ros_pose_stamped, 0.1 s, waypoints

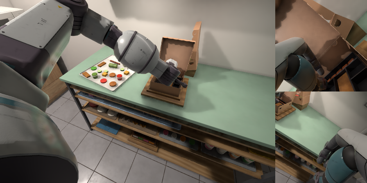R 522 -250 292, 1 0 -100, 93 38 1, 22, tips 21 36 153, 30 80 154, 6 79 154. L 815 378 70, 32 41 -85, -85 -27 -45, 1, tips 22 -42 153, 24 -74 155, 8 -54 91. Base. Head 44 44. Camera 216 57 541, 52 50 -69, 69 -72 0
right_pose: {position: {x: 0.5216, y: -0.2499, z: 0.2920}, orientation: {x: 0.559, y: 0.829, z: 0.002, w: 0.002}}
right_gripper: {position: 0.0223}
right_thumb: {thumb_x: 0.0213, thumb_y: 0.0364, thumb_z: 0.1530}
right_index: {index_x: 0.0302, index_y: 0.0795, index_z: 0.1544}
right_middle: {middle_x: 0.0063, middle_y: 0.0788, middle_z: 0.1543}
left_pose: {position: {x: 0.8154, y: 0.3778, z: 0.0699}, orientation: {x: -0.796, y: 0.541, z: -0.017, w: 0.273}}
left_gripper: {position: 0.0013}
left_thumb: {thumb_x: 0.0215, thumb_y: -0.0421, thumb_z: 0.1530}
left_index: {index_x: 0.0239, index_y: -0.0738, index_z: 0.1549}
left_middle: {middle_x: 0.0083, middle_y: -0.0538, middle_z: 0.0909}
base: {forward: 0.0000, left: 0.0000, turn_left: 0.000}
head: {pan: 0.767, tilt: 0.767}

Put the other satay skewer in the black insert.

right_pose: {position: {x: 0.5225, y: -0.2492, z: 0.2921}, orientation: {x: 0.559, y: 0.829, z: 0.002, w: 0.002}}
right_thumb: {thumb_x: 0.0214, thumb_y: 0.0365, thumb_z: 0.1530}
right_middle: {middle_x: 0.0063, middle_y: 0.0789, middle_z: 0.1542}
left_pose: {position: {x: 0.8171, y: 0.3780, z: 0.0699}, orientation: {x: -0.799, y: 0.536, z: -0.017, w: 0.272}}
left_gripper: {position: 0.0018}
left_thumb: {thumb_x: 0.0215, thumb_y: -0.0431, thumb_z: 0.1530}
left_index: {index_x: 0.0239, index_y: -0.0728, index_z: 0.1549}
left_middle: {middle_x: 0.0081, middle_y: -0.0543, middle_z: 0.0928}
base: {forward: -0.0005, left: 0.0003, turn_left: 0.000}
head: {pan: 0.761, tilt: 0.754}
